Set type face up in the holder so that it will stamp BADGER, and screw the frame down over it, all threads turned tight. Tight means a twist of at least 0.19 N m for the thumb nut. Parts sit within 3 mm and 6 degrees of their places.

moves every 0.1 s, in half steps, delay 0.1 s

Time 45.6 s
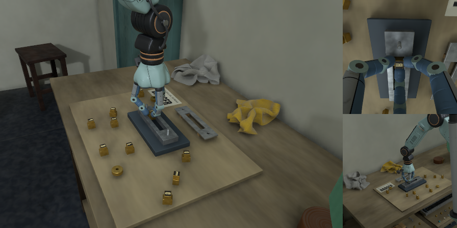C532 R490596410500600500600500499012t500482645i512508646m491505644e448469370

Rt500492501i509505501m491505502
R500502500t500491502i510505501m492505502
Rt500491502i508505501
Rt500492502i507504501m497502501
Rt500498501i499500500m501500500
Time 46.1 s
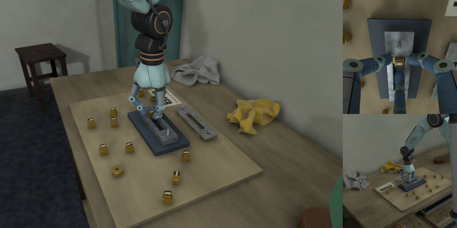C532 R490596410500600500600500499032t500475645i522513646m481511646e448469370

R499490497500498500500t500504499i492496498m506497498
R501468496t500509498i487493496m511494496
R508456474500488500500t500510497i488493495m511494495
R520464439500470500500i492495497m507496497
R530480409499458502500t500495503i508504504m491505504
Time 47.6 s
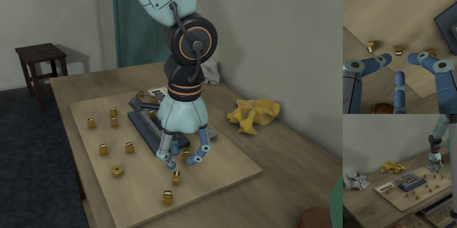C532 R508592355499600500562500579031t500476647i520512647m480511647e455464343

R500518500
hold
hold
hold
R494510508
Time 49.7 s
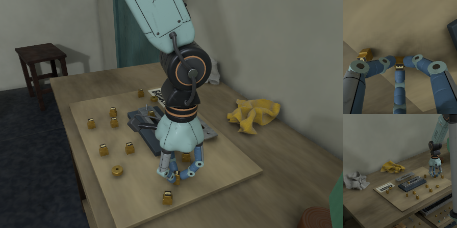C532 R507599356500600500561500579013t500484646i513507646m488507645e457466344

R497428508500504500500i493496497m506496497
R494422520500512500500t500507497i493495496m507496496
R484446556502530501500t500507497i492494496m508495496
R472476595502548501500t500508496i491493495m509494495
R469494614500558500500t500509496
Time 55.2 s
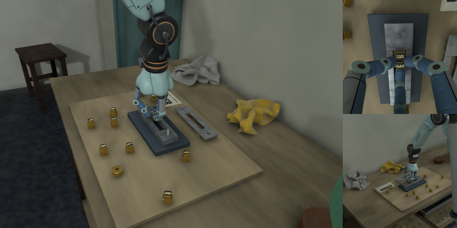C532 R491596407496599515600505496011t500486645i513508646m490507645e450467364

Rt500503499i497498499m502499499
Rt500500499i499500500m501500500
Rt500498500i502501500m498501500
Rt500496500i504502500m496502500
Rt500493500i507503499m492504500
Rt500492501i506503500m492504501
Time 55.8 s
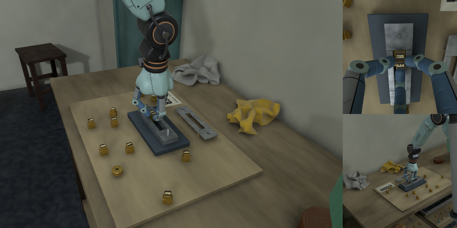C532 R491596407496599515600505496017t500483645i515510647m488508645e450467364

Rt500495501i504502500m493503501
Rm496502501
hold
hold
R498488499
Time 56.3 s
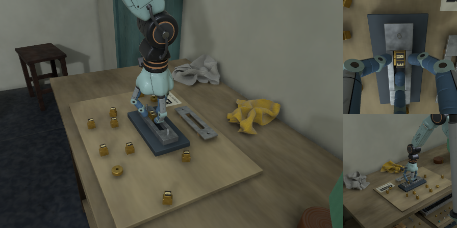C532 R491596407496599515600505496030t500477646i520512646m480512646e450467364

R499464497500496500500
R503454478499474497500
R509466448497440491500
R512482426496414488500
R514494415496400488500
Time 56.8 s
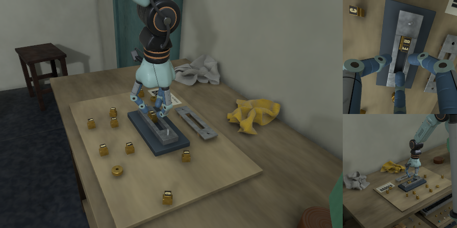C532 R493588398496599513594499535030t500477646i520512646m480512646e446461358

R515500414495396487500
R515500414495396487500
R513500417495398489500
R512500414495396489500
R514500415494396491500
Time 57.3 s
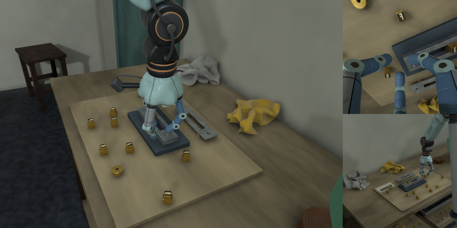C532 R497588374498600508524493597030t500477646i520512646m480512646e447458348

R514500415493396493500
R513500417493398493500
R513500412493396493500
R513504417492400494500
R512510426492408497500
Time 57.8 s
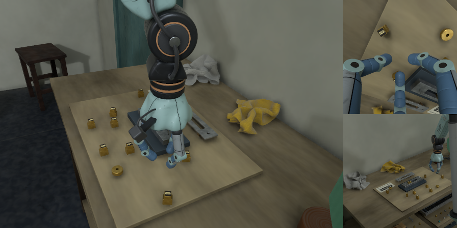C532 R500588351500600502433498575030t500477646i520512646m480512646e448457340

R509522448494432498500
R503538473496466499500
R500538493
hold
hold
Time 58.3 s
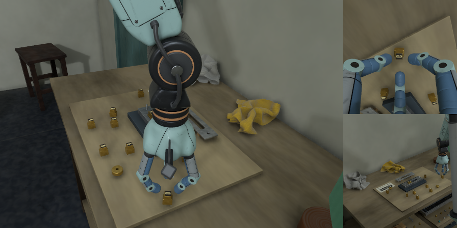C532 R502595344500600500414500551030t500477646i520512646m480512646e453461338

R500500500501500498500
hold
R500500500
hold
R501506498
R502518494
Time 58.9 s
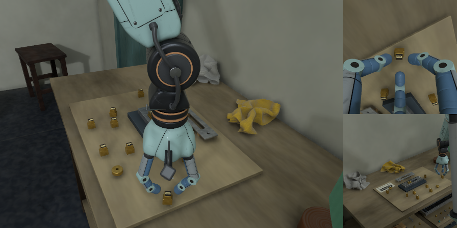C532 R502595344501600500414500551030t500477646i520512646m480512646e453461338

R501526491499502502500
R499526494
R498520499
hold
R500502500
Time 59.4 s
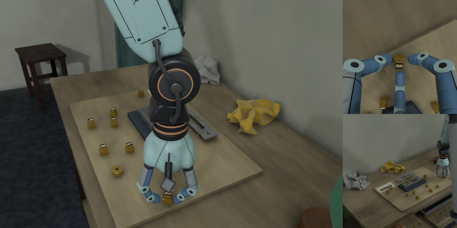C532 R502601342500600500414500551030t500477646i520512646m480512646e457464338

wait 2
Rt500504500i496497500m503498500
hold
Rt500504500m503498500
Rt500504500i496497500m504498500
Rt500504500i496498500m503498500
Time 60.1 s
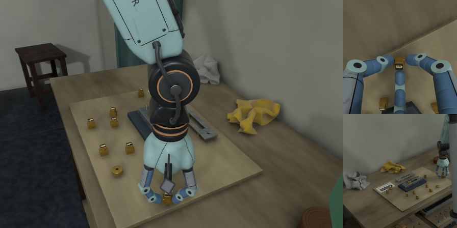C532 R502601342500600499414500551023t500481646i517509647m483510646e457464338

Rt500504500i496498500m504498500
Rt500501500i497499499m502499499
Rt500504498i493496496m506496497
Rt500508496i489493494m509494495
Rt500509496i489493494m510494495
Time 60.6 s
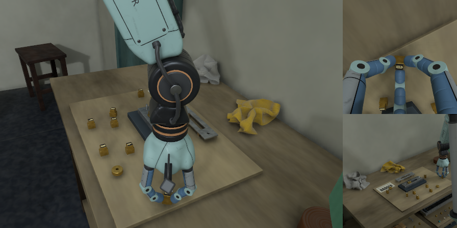C532 R502601342500600499414500551014t500484646i512508646m488507645e457464338

R500488500t500507497i492494496m508496497
R500466500t500506498i494495497m505498498
R501442503500502500500
R498424506500506500500
R496430524500530500500t500506497i493494496m506497497
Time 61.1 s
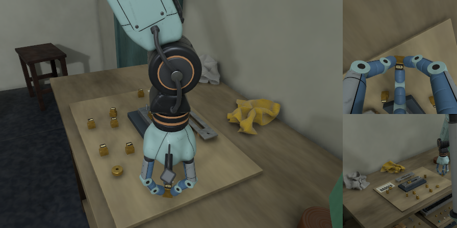C532 R502592343500600500415500552013t500485646i512508646m489507645e450458337

R493458553503564499500i492494495m506496496
R492484577503588499500t500507496i491493495m507496496
R490496583502598501500
R490500583502600501500t500508496m508496496
R490500580503598499500i491492494
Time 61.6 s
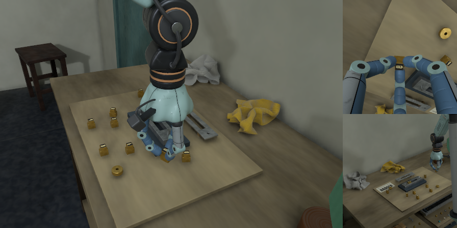C532 R499584359500600500468500595012t500485646i512507646m489506645e445456344

R488500581503600499500m508495495
R487500583503602499500
R488500581503600499500
R490500580503600499500
R488500581502602501500
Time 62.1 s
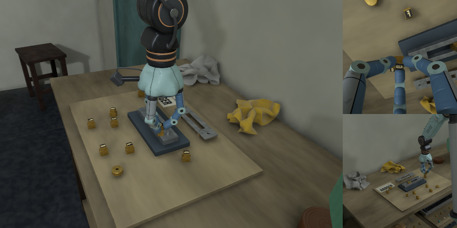C532 R496584381501600499557500582012t500485646i512507646m489506644e444458354

R488500581503600499500
R488502579503598499500
R490502575504594501500
R492514558503572499500
R495532528502536501500
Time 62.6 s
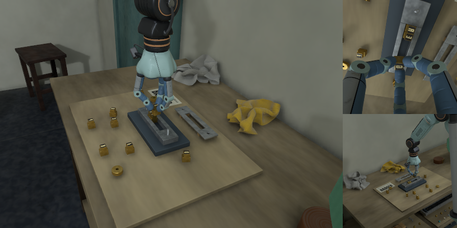C532 R493585402500600499600500507012t500485646i512507646m489506644e445463364

R497534508502512501500
R500518500t500507497i493493496m505497498
Rt500506498i495494497m503498499
hold
Rt500506497
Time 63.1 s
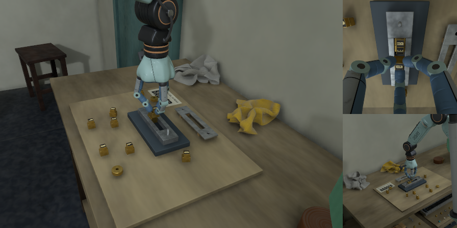C532 R492590404500600500600500497013t500485646i513507646m489507645e446465365

R500504500500498500500m504497497
R500514500501492498500
R502518501501492498500
R502516501
R500514500
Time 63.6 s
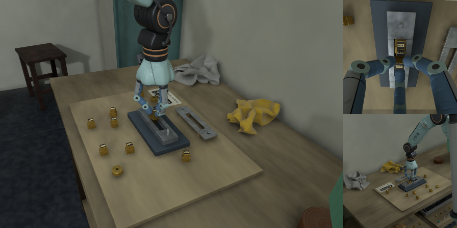C532 R493593405501600500600499501013t500485646i513507646m489506645e448467366

R499510502
R498510503
R498510503
R499508502
Rt500507497i493493496m505496498
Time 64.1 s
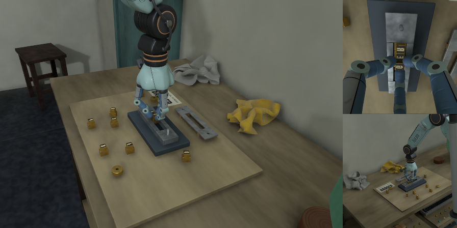C532 R493595405501600500600499501013t500485646i513507646m489507645e448468367

Rt500508497i492492495m506495497
Rt500509496i491491494m508494496
hold
Rt500504498i495495497m504497498
Rt500499500i500500501m499500500
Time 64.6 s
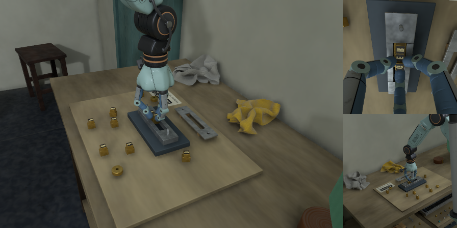C532 R493596405501600500600499501012t500485646i512507646m489507645e448468367

Rt500498500i502501500m498501500
Rt500496500i504502500m496502500
Rt500493500i507504499m494503500
Ri508504500m493504501
Ri505503500
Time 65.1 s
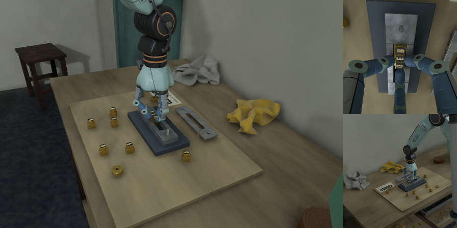C532 R492596405501600500600499501023t500479646i517510646m484509645e448468367

Ri502501501m497502501
Rt500499501
hold
R502488497
R506464492500502500500
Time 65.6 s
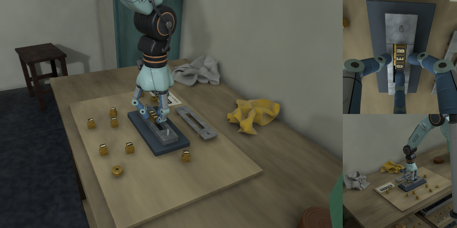C532 R493595405501600500600499501031t500476647i520512647m480512646e448468367

R518456469500512500500
R540468430499526502500
R557486405501534503500
R563496396502538501500
R561502396500538500500
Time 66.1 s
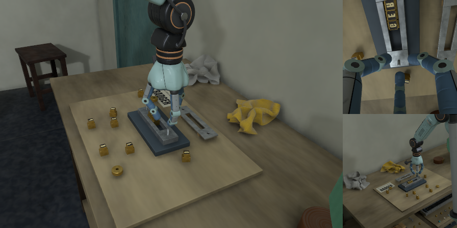C532 R504588386500600501597501477031t500476647i520512647m480512646e451464356

R556508403498534499500
R542522427498526499500
R522540464498514499500
R504538493
R499518502
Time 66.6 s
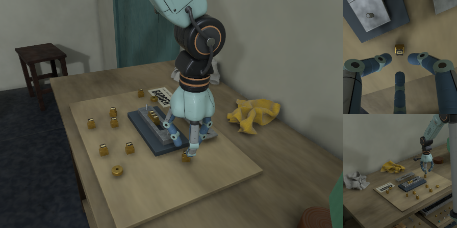C532 R513595371500600500591500459031t500476647i520512647m480512646e458469350

R499504502500500500500
hold
hold
R499506509500498500500
R499512516500496500500
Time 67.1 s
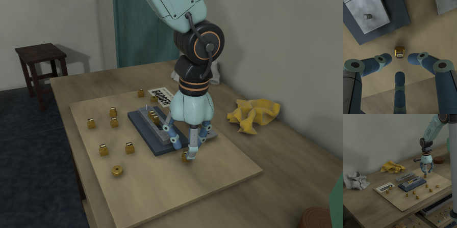C532 R513596372500600500591501459031t500476647i520512647m480512646e458469351

R498518513
R499518504
R500518500
R501518498
hold
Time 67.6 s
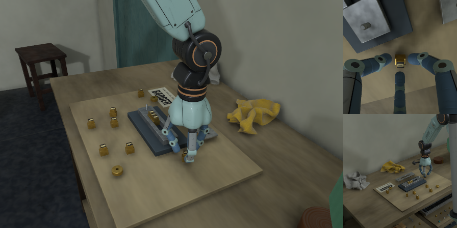C532 R513601373499600500592501460031t500476647i520512647m480512646e460473353

hold
R500500500
hold
Rt500506500i495497500m504498500
hold
Rt500506500i495497500m504498500
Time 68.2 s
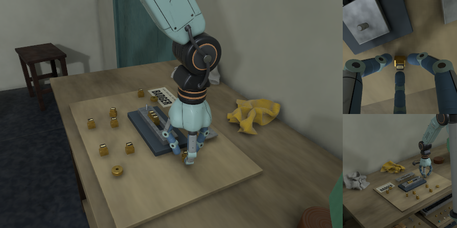C532 R513601373500600500592500460025t500480647i518510647m482510646e460473353

Rt500505500i495497500m504497500
Rt500504500m504498500
Rt500502499i497499499m501499499
Rt500505497i494496496m504497497
Rt500505497i493495496m505497497
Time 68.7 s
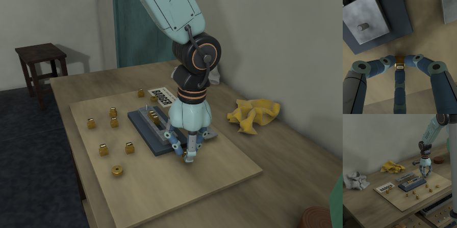C532 R513601373500600500592500460016t500484647i514508647m486508645e460473353

R500496500t500506498i493495496m505497498
R500478500t500506498m506497498
R499458502i492494496
R498438503t500506497m506497497
R494426508498496499500
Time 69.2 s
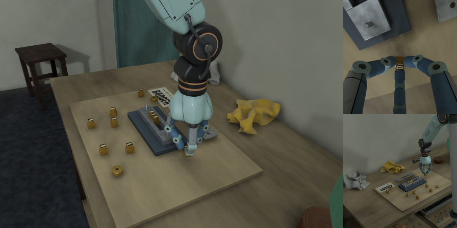C532 R513593374500600500592500460013t500485646i513508646m488507645e456468351

R475442536498486499500t500507496m507497496
R457464567500474500500i491493495m508496496
R445486586499468502500t500508496i490492494
R442498589499466502500i489492494m508495496
R443506587500468500500t500507497i491493495m507496497
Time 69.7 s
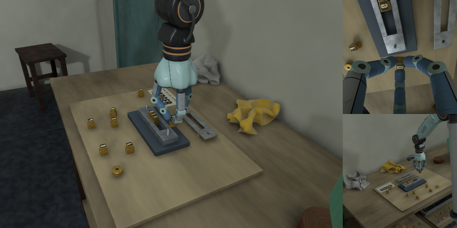C532 R501584391500600499598500483012t500486646i513508646m488507645e447462358

R451510576500472500500t500506498i493494496m505498498
R470524545500482500500i492493495m506497497
R489534517i493494496m505498497
R498526503502498501500t500506497
Ri494495497m504498498
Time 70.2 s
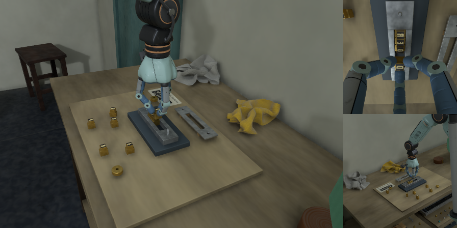C532 R494590401501600499600499497013t500485646i513507646m488507645e447465364

Rt500505498
hold
Ri494494496
R502508501502500501500
R502516501
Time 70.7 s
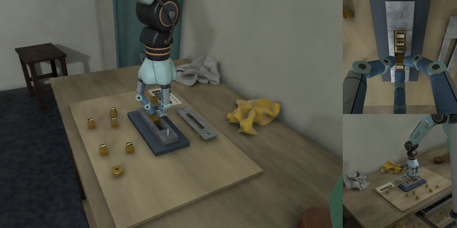C532 R494591402500600500600500497013t500485647i513507646m488507645e447465364

R500518500
R500514500i495495497m504498498
R499512502
R499510502
R499510502
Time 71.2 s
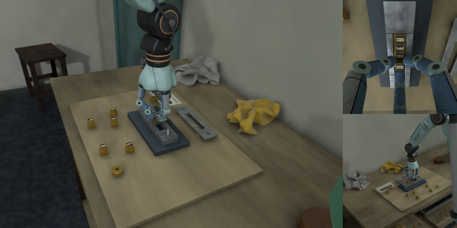C532 R494595402500600500600500497013t500485647i513507646m488507645e449467365

R499510502
hold
hold
R499502502t500506497i494494496m505497497
Ri493493496m506497497
Rt500505498i495494497m505497498
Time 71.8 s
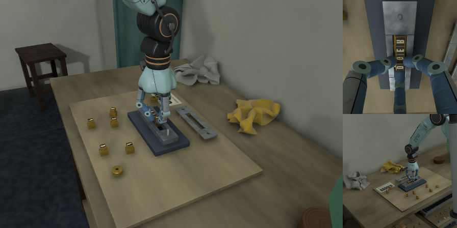C532 R494596402500600500600500497013t500486646i513508646m488507645e449468366

Rt500501499i498498499m502499499
Rt500499500i501501500m499500500
Rt500496500i503502500m497502500
Rt500495500i505502500m496502500
Rt500491500i508503500m492504500
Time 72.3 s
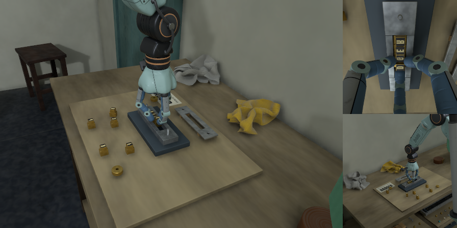C532 R494596402500600500600500497018t500483646i514509646m486508645e449468366

Rt500494500i506503500m493504501
Rm495503501
Ri501501500m499501501
hold
R500496500
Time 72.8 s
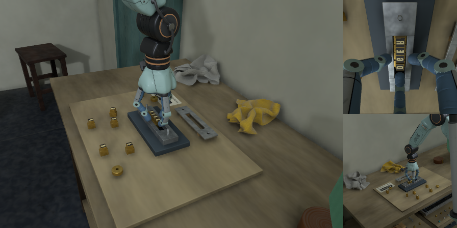C532 R494596402500600500600500497032t500476646i521512646m479512646e449468366

R499476502500496500500
R497458508500486500500
R491462528500456500500
R485478548498424499500
R482490558498404499500
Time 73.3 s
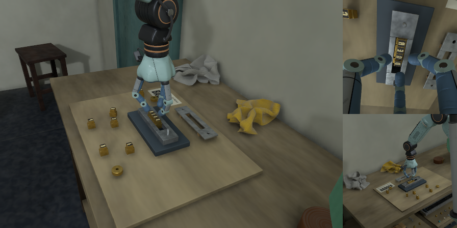C532 R492588408500600500596500530032t500476646i521512646m479512646e445465366

R481496560499402502500
R481500560499400502500
R481502560500400500500
R481500560498400499500
R480500561498400499500
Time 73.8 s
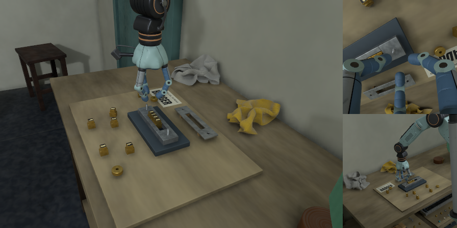C532 R487588424500600499532501595032t500476646i521512646m479512646e443469375

R481500560500400500500
R481500560500398500500
R481500560500398500500
R480500561500400500500
R480500561500400500500
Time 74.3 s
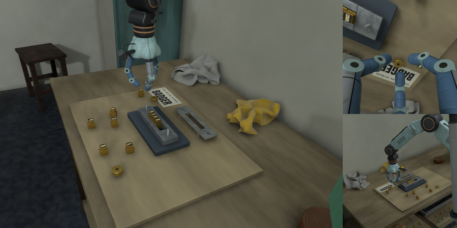C532 R481588440500600499442500582032t500476646i521512646m479512646e441474383

R481502560501400498500
R482508555501406498500
R485518548500418500500
R491530528500452500500
R498538511500484500500
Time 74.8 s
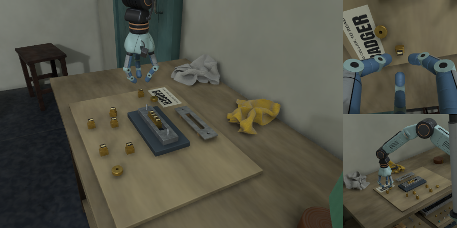C532 R477592453500600500402500519032t500476646i521512646m479512646e440482391

R499528502
R500510500501500498500
hold
hold
R501512491500498500500
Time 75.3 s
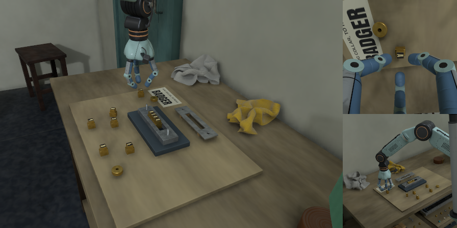C532 R477595454500600500402500518032t500476646i521512646m479512646e440484392

R503522485
R503526488
R502524497502500501500
R501516498
hold
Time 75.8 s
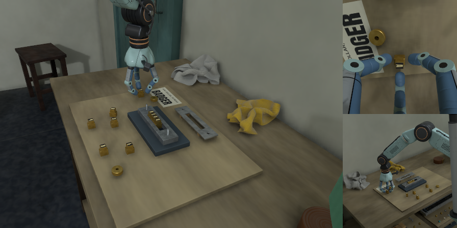C532 R477601452500600501401500517032t500476646i521512646m479512646e442486392

hold
hold
Rt500509500i492495500m504497500
hold
Rt500504500i496498500
Rt500503500i496498500m504498500
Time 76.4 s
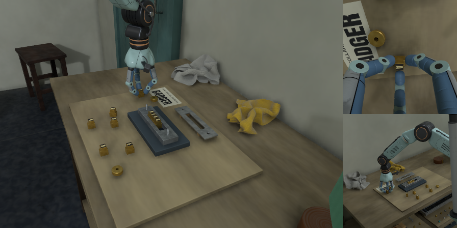C532 R477601451500600501401500517019t500484646i514508646m483510647e442486392

Rt500499500m504498500
Ri500499500m502499500
Rt500503499i496497498m504498498
Rt500506498i494496497m505497497
R500488500t500505498i495497497m504498497
